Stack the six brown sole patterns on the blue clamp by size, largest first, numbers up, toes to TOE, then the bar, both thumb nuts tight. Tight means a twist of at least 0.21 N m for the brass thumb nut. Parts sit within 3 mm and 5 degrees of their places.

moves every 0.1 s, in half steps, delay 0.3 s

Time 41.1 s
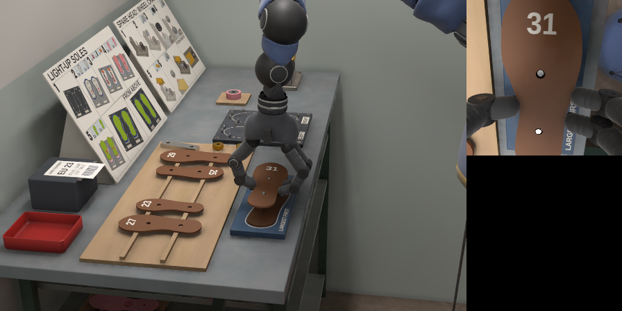C524 R515683619495600499597505478049t500463661i515536661m485533661e524548716

R501524498e490520501
R502520497e491518504
R504510498e494514506
Re499506506
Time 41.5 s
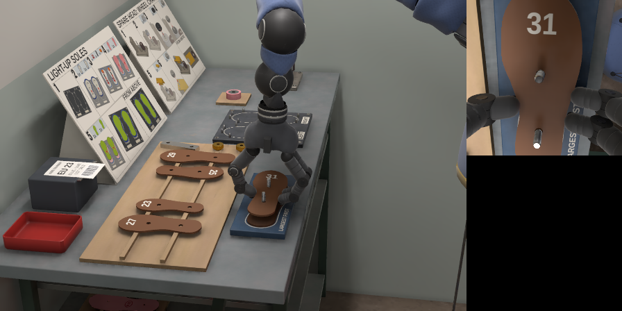C524 R515689619495600500597504478049t500463661i515536661m485533661e522551714

hold
R501498498
hold
hold
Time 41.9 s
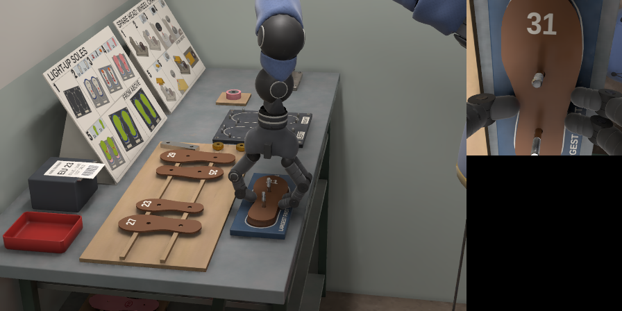C524 R515691619495600499597504478049t500463661i515536661m485533661e522552714

hold
hold
R501498498
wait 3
Rt500503499i500497499m500499500
Rt500501500i500499500m500499500
Rt500499502i500501503m500502500
Rt500497505i500502505m500503502
Rt500496505i500502504m500503502
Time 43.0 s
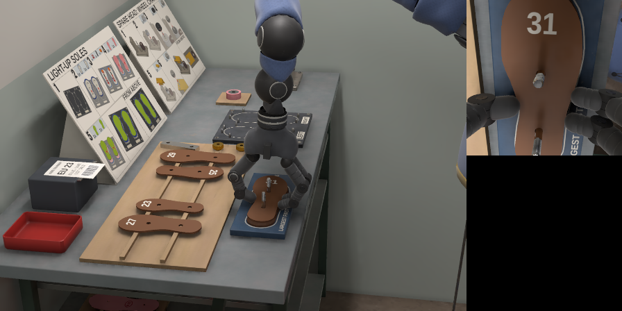C524 R515691619495600499597505478050t500462661i515537661m485534661e521553714

Rt500498502i500503504m500502502
hold
Ri500504504
R503498499i500505504
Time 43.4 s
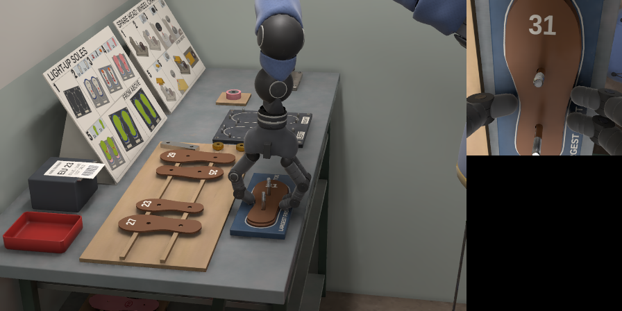C524 R515691619496600500597504478056t500459666i515538665m485537663e522552714

R503496499
R503488499i500506503
R503478499i500506502
R503460499i500502499m500502503
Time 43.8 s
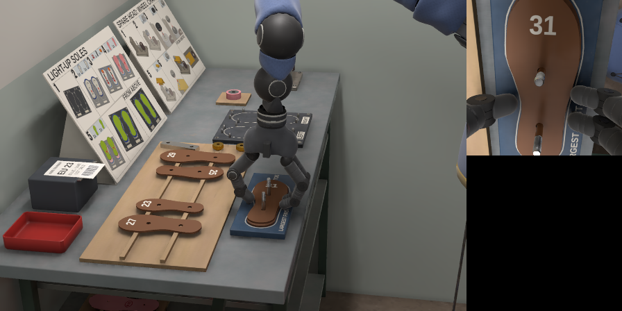C524 R515690619496600500597504478056t500459665i515538667m485537663e522552714

R504438498i500497497e525464517
R495430516501490503500t500501500i500496497e536460533
R482438547502474504500e547470558
R468460574505458507500e549488575
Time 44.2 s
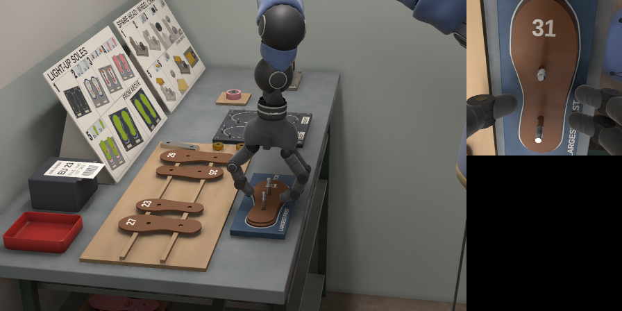C524 R515682619495600499597505478059t500459665i515542668m485539666e525547716

R463482583507450508500i500499500e543504574
R464498578508446509500e536512565
R467504573510446510500
R470502568512446512500
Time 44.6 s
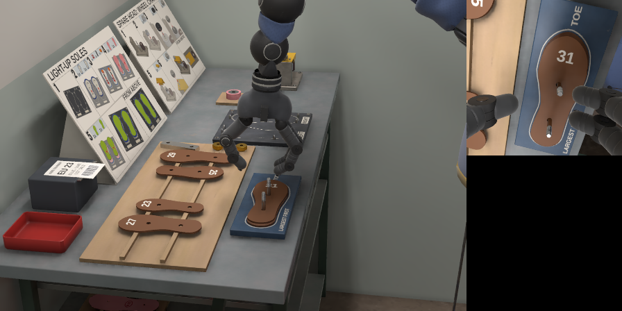C524 R509674632491600499599509504057t500460665i515540666m485539666e535543730

R472502567512446512500
R472504567515446511500
R472504567515446511500e527550564
R471502566515448511500e529554565
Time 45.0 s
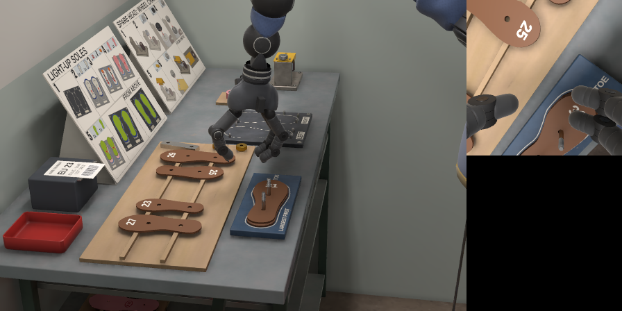C524 R501675647484599501589514543056t500460665i515539666m485539666e542547742

R469504570516448509500e535544562
R468504571517448510500e540532555
R468504571517448510500e544534556
R469502572518452508500e544534556
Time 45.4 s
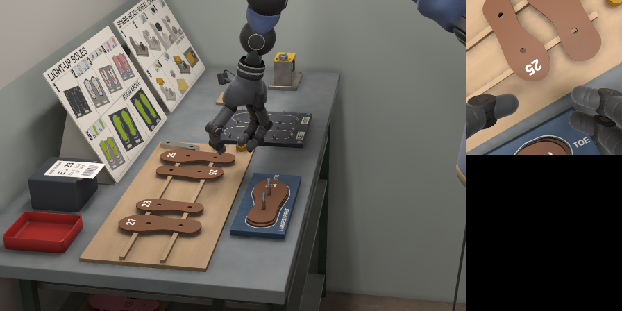C524 R496676660477597502569514571056t500460665i515539666m485539666e547554752

R470502568517460507500e542534552
R475502555512470507500
R482500538509480505500e526536536
R491498523505488503500e515530522
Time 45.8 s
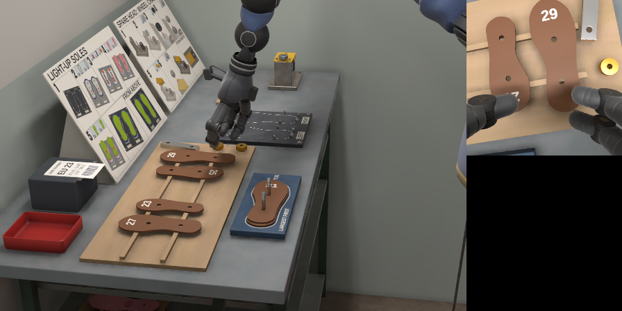C524 R488677678470595504535507594056t500460665i515539666m485539666e558561765

hold
hold
hold
hold
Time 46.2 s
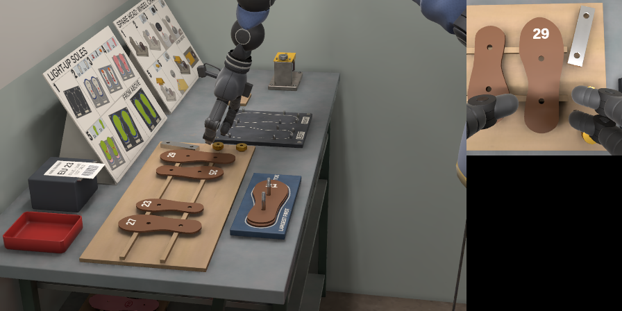C524 R485678684468595505525504597056t500460665i515539666m485539666e561566770

hold
R503496499
hold
hold
hold
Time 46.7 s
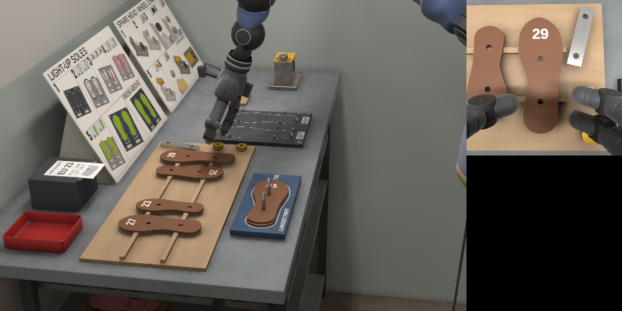C524 R485678684468594505525504597056t500460665i515539666m485539666e561566770

R495502497500500493500t500502498i500499500m500499500
R487510499499500486500t500503499i500497499m500497499
R477520500496500475500t500501498i500498497m500497497
R471530502495502465500t500500501i500499500m500499500
R471538502492502458500t500502499i500498500m500498500
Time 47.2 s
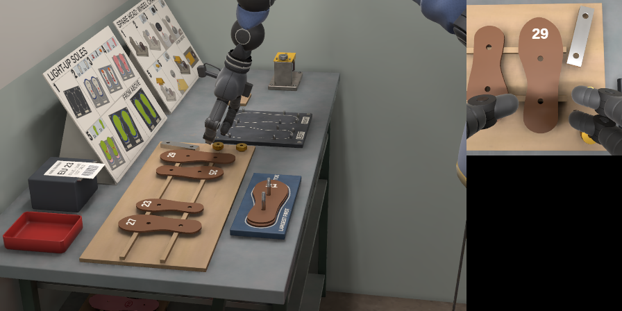C524 R485678684469595505525503597056t500461665i515539666m485539666e561566770

R479544500492502458500t500499500i500500499m500501500
R491536499494500474500t500501500i500498499m500498499
R498522499499500490500t500503499i500497498m500497498e480506483
R503508499t500505499i500496499m500496498
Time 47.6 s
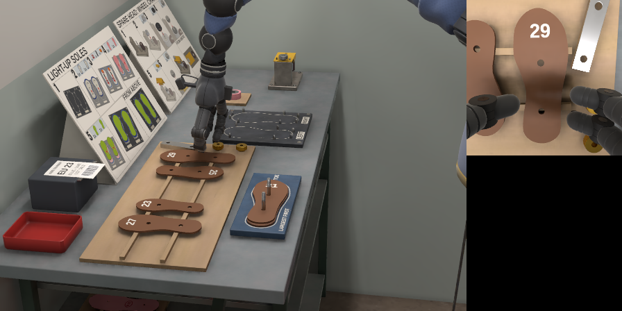C524 R479686684496600500526501596051t500463663i515536665m485536665e549566760

Rt500499500i500502500m500502500
Rt500497499i500503500m500503500
hold
hold
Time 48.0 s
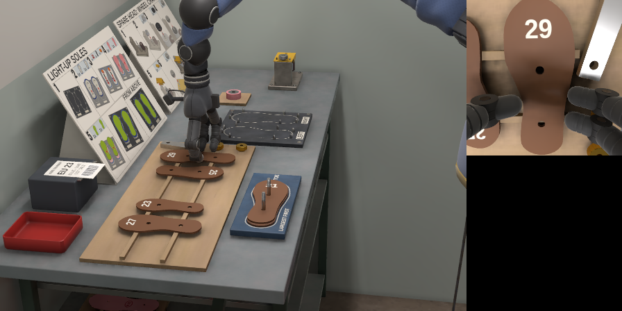C524 R478691684504600499527500596045t500466662i515533663m485533663e546567758

R503500499
R503504499
R503508499
R503508499
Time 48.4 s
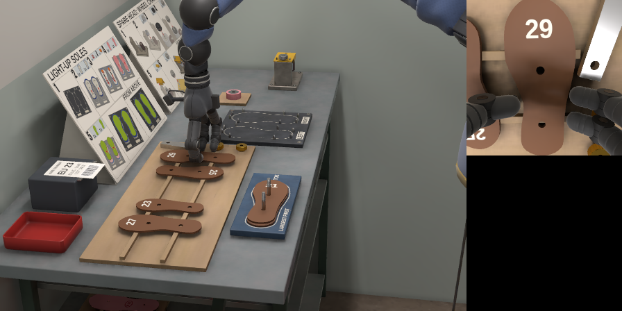C524 R478691684504600499527500596051t500463661i515536663m485536663e546567758

R503508499
R504508498
hold
R502506497
